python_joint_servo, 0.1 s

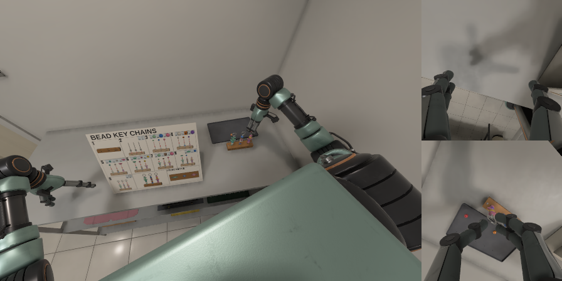R joints 10 50 109 54 -111 -98, 434 -428 948, 0 0 -100, -39 92 0, 12, tips 0 -15 145, 12 14 147, -12 14 147. L joints 24 28 83 27 -108 87, 523 420 875, 0 0 -100, 0 -100 0, 126, tips 0 75 145, 12 -74 147, -12 -74 147. Torso joints 734. Base. Camera 119 -33 1486, 52 -26 -81, -44 -90 0
right.servo_j([0.174, 0.867, 1.894, 0.938, -1.944, -1.706])
right.gripper.move(0.012)
right.move_thumb(0.000, -0.015, 0.145)
right.move_index(0.012, 0.014, 0.147)
right.move_middle(-0.012, 0.014, 0.147)
left.servo_j([0.425, 0.488, 1.448, 0.465, -1.887, 1.510])
left.gripper.move(0.126)
left.move_thumb(0.000, 0.075, 0.145)
left.move_index(0.012, -0.074, 0.147)
left.move_middle(-0.012, -0.074, 0.147)
torso.move(0.734)
base.move(0.000, 0.000, 0.000)

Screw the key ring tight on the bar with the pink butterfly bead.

right.servo_j([0.165, 0.860, 1.886, 0.927, -1.933, -2.177])
right.gripper.move(0.013)
right.move_thumb(0.000, -0.015, 0.146)
